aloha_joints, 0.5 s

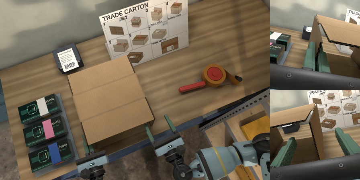R joints 56 41 -98 123 -51 -83 100, 432 -128 159, 99 11 0, 11 -99 1, 80. L joints 58 40 -97 118 -47 -87 103, 466 155 157, 100 2 1, 2 -100 1, 3. Torso joints 507. Base. Camera 308 -2 967, 33 -10 -94, -32 -95 -1
[1.014, 0.698, -1.696, 2.065, -0.820, -1.518, 1.793, 0.02, 0.969, 0.722, -1.715, 2.152, -0.892, -1.448, 1.745, 0.73, 0.507, 0.000, 0.000, 0.000]

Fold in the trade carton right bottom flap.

[1.014, 0.698, -1.694, 2.065, -0.816, -1.516, 1.797, 0.00, 1.001, 0.704, -1.669, 2.066, -0.841, -1.365, 1.769, 0.46, 0.507, 0.000, 0.000, 0.000]
